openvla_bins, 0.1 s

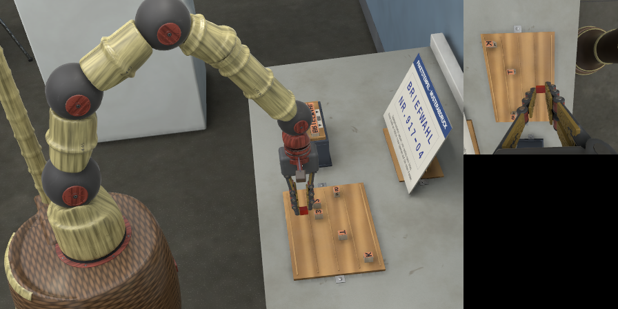R 183 126 1803, 13 76 64, -99 13 5, 21. Camera 1385, -13 -75 -64

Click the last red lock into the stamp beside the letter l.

129 109 140 128 128 128 25
